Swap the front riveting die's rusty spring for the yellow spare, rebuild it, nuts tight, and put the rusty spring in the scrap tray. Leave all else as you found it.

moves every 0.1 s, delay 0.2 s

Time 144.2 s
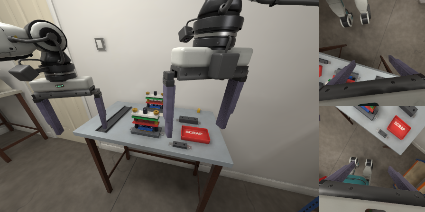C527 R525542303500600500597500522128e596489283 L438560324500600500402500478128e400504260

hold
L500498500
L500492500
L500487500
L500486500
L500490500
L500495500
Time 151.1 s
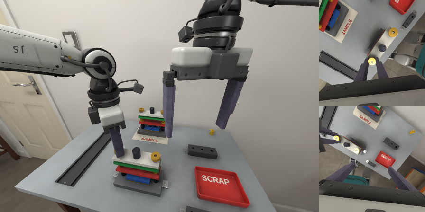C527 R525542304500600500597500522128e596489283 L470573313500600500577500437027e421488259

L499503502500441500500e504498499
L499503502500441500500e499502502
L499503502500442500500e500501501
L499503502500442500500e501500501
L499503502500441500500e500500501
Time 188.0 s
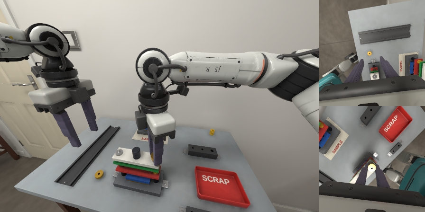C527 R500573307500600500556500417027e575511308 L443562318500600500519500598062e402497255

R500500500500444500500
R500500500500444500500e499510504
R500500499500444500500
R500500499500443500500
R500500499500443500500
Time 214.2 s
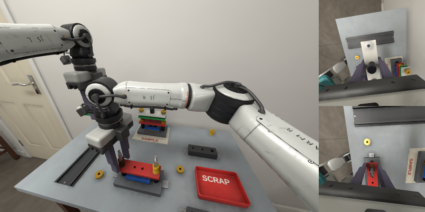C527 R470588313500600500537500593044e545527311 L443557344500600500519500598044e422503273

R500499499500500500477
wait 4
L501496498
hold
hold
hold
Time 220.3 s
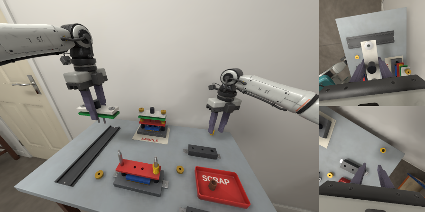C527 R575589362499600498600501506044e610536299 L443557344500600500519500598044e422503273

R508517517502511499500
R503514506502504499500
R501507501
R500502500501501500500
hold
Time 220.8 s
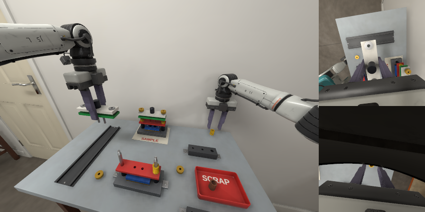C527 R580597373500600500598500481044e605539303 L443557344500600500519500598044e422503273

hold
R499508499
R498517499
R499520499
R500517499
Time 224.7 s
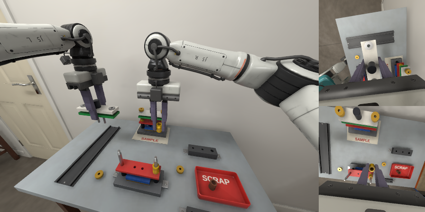C527 R494563326501600500598499481021e564513309 L443557344500600500519500598044e422503273

R451502473
R460506478
R476511486
R490513494
R498509498
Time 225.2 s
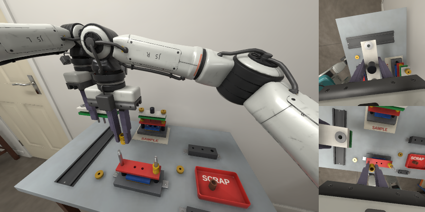C527 R471564314501600500598499481021e544512306 L443557344500600500519500598044e422503273

hold
hold
hold
R501503500
R501507500
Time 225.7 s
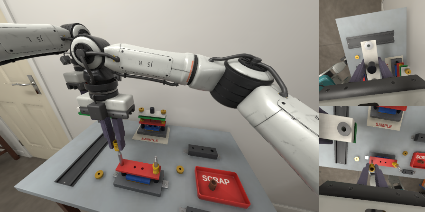C527 R470567313500600500598500481021e543514306 L443557344500600500519500598044e422503273

R501513499
R501518499e503505503
R501523499
R501525499
R500525499
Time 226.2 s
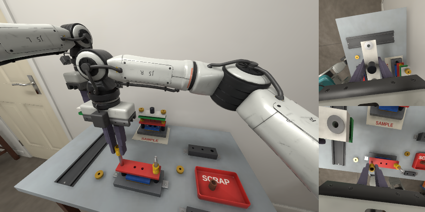C527 R470576313500600500598500480021e545517308 L443557344500600500519500598044e422503273

R500524500
R500519499
R500512499500500500523
R501506499
hold
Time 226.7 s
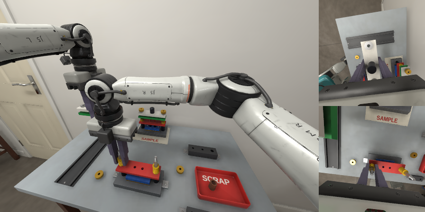C527 R470587313500600500598500481021e545522310 L443557344500600500519500598044e422503273

hold
R500499500
hold
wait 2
R500488499
R500475499
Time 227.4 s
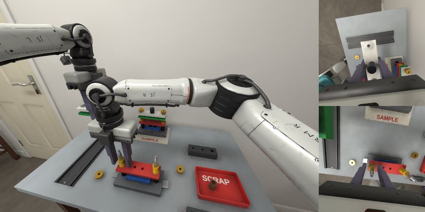C527 R470588313500600500598499481044e545523310 L443557344500600500519500598044e422503273

R501464499
R501460499
R503463500500497500500
R509468500500493500500 L502495498
R525474502500486500500 L510494492
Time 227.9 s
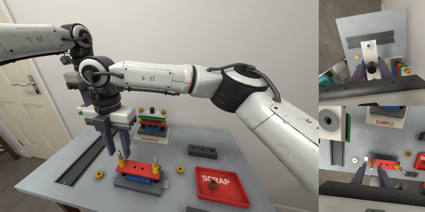C527 R470572313500600500598500481044e544515307 L443557344500600500519500598044e422503273

R542479503500479500500 L520493484
R555488504500475500500e553495504 L531492475e496484487
R561498505500473500500e561495500 L538492469e499481486
R562509505500472500500e561506499 L541494466e502483487
R560520505500472499500e557519499 L542496466e504485489
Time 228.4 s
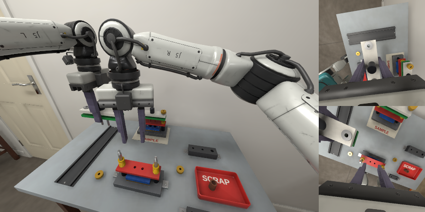C527 R490562315500600500599500516044e567511308 L453557336500600500519500598044e420497268

R554532504500472499500e551527498 L542498466e507487491
R546542503499472499500e545531496 L541500466e509488493
R535551502499472499500e535533496 L540506467e511491495
R525555502500472499500e526531496 L536511471e511493498
R515551501500475499500 L526518479e508498501
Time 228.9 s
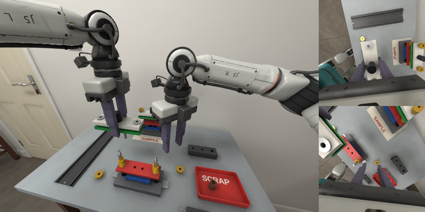C527 R520580318499600500574501568044e593526307 L477558316500600500519500598044e423491263

R507543500500481500500 L514521488e504502504
R502530500500489500500 L505519495e501504505
R501517500501495500500 L501513499e500504504
R500507500 L500504500e500502502
R500502499500500500500 L500498500e501500500
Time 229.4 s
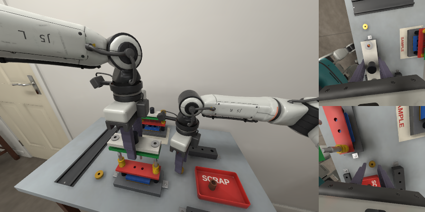C527 R524600318500600500551500586044e598536306 L485569310500600500519500598044e426492265

R500499499 Le501499499
hold
hold
hold
R500506500 L500500499
R500513500 L500504499
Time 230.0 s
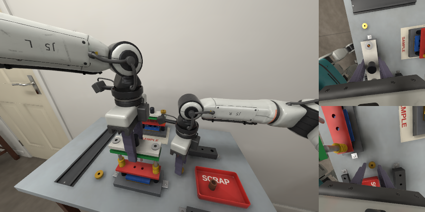C527 R524601318500600500550500587044e598536307 L485570310500600500519500598044e426492265

R500514500 L499508500
R499511500 L500509500
R500506500 L500510499
R500502499 L500510499
L500510500
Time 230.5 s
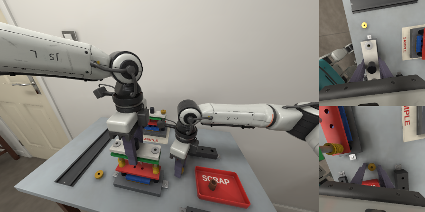C527 R524607319500600500550500587044e598539307 L485576310500600500519500598044e425493267

L500510500
L500509500
R500500500500500500460 L500510499500500500518
R500500500500500500460 L500505499
R500500500500500500460
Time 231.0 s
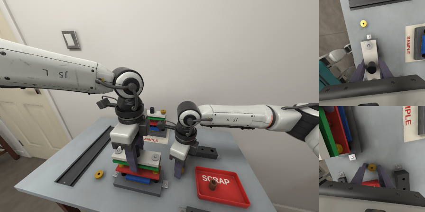C527 R524607318500600500550500586044e598539307 L485583310500600500519500598044e425496269

hold
R500500500500500500460
hold
hold
hold
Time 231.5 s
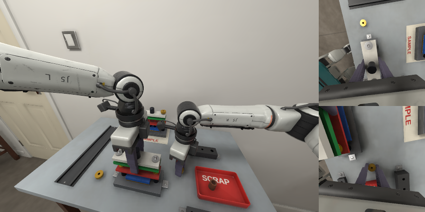C527 R524607319500600500550500587027e598539307 L485584310500600500519500598062e425496269

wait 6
L500500501
hold
L500501501
hold
hold
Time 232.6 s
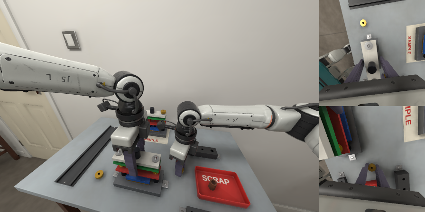C527 R524607319500600500550500587027e598539307 L485584310500600500519500598062e425496269

R500488500 L500488500
R499474500500498500500 L500475500
R494457498500495500500 L500464500
R488446495500491500500 L500460499500500500482
R480442491500490500500e477470505 L498464500
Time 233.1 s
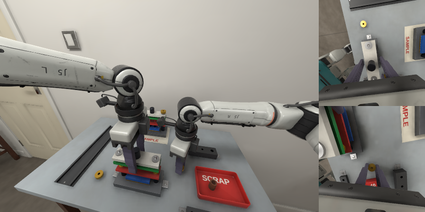C527 R523600319500600500548500588027e597535307 L485577310500600500519500598062e425493267

R473445487500490499500e470469506 L493473500
R465451484500490500500e463472506 L479484501
R461460482500490500500e460475504 L464493503500499500500
R466477484500492500500e465483503 L451506504
R474493487500494500500e475492502 L444519505500499500500
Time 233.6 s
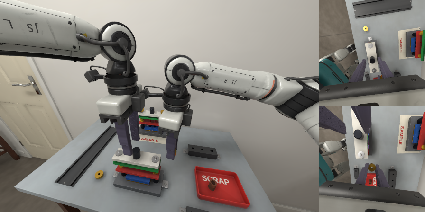C527 R509571312500600500531500595027e580519310 L479563311500600500519500598044e419491261

R485505493 L447532505500498500500
R495511498 L453541504
R500509500500499501500 L463549503500499501500e477518498
L472553503500499501500e484518503
R500500500500500500500 L483550502e490518507
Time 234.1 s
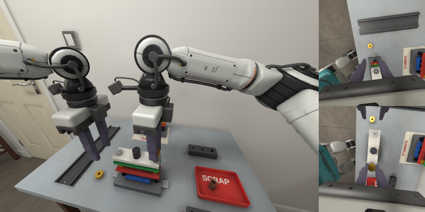C527 R500570307500600500524500597027e574519311 L450581313500600500516500599044e401500257

L491544500500499500500e495516508
L497530500
L499517500
L500507500
hold
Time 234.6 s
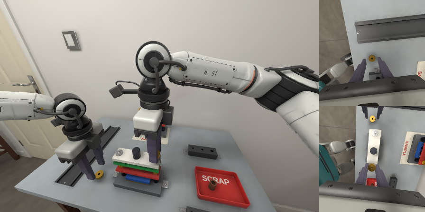C527 R500570307500600500524500597027e574519311 L445600313500600500514500599044e398507260

hold
hold
hold
R500502501500493500500
R501504501500486500500
R501506500500490500500
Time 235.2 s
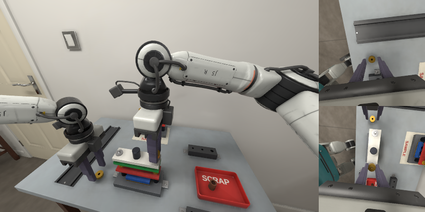C527 R500571308500600500520500598027e573519311 L445601313500600500514500599044e398507261

R500505499500501500500
R500504500500524500500
R500501501500547500500
R500501501500558500500e502487495
R500501501500560500500
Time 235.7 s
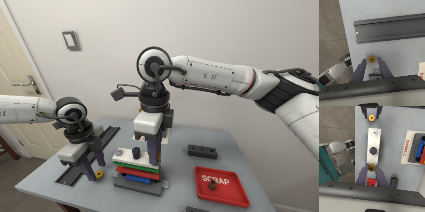C527 R500572308500600500544500590027e574519311 L445601313500600500514500599044e398507261

R500501501500560500500
R500501501500560500500e502488495
R500501501500560500500
R500501501500560500500e502485493
R500501501500560500500
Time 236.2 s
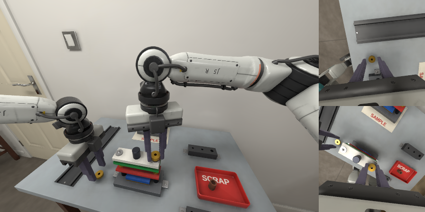C527 R500572308500600500600500499027e575512308 L445601313500600500514500599044e398507261

R500501501500560500500
R500501500500560500500e500485492
R500501500500560500500
R500501500500560500500e500484490
R500501500500560500500
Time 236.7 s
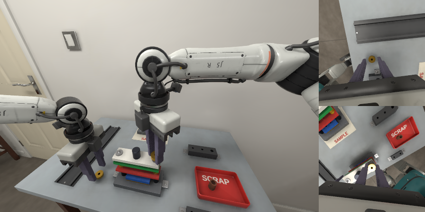C527 R500572308500600500542500409027e575504304 L445601313500600500514500599044e398507261

R500501500500560500500
R500501500500560500500e497483489
R500501500500560500500
R500501500500560500500e496482487
R500501500500559500500
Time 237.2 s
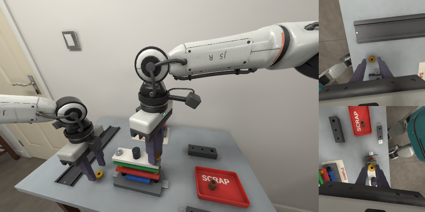C527 R500572307500600500436500423027e574495298 L445601313500600500514500599044e398507261

R500501501500559500500
R500501501500560500500e492482483
R500501501500560500500
R500501501500560500500
R500501501500560500500
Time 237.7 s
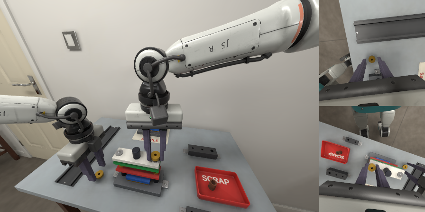C527 R500572308500600500403500524027e571486290 L445601313500600500514500599044e398507261

R500501501500560500500e489486485
R500501501500555500513e491490487
R500501501500534500500
R500501501500512500500
hold
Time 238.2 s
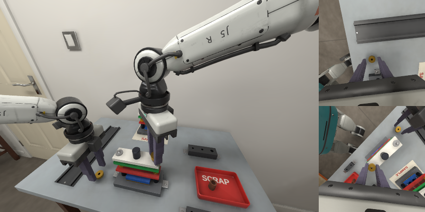C527 R500572308500600500464500593027e566479282 L445601313500600500514500599044e398507261

hold
hold
hold
hold
R500500499500476500500
R500500499500453500500
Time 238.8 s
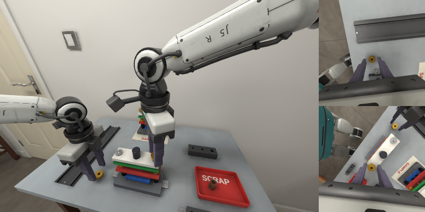C527 R500573308500600500466500594040e566479282 L445601313500600500514500599044e398507260

R500501500500444500500
R500500501500443500500
R500500500500443500500
R500500500500443500500
R500500500500443500500e506515514
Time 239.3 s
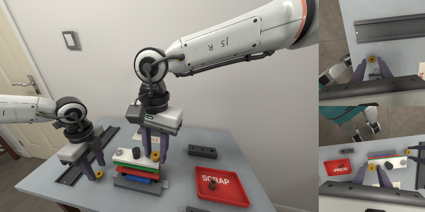C527 R500573308500600500403500523040e572488292 L445601313500600500514500599044e398507260

R500500500500443500500
R500500500500443500500
R500500500500444500500
R500500500500444501500e503514510
R500500500500443500500
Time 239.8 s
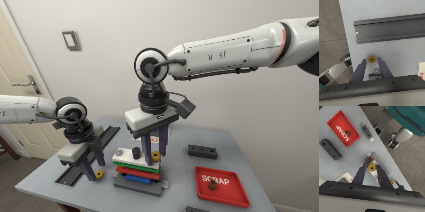C527 R500573308500600500433500426040e574498300 L445601313500600500514500599044e398507260

R500500500500443500500
R500500500500443500500
R500500500500443500500e501514507
R500500499500443500500
R500500499500443500500
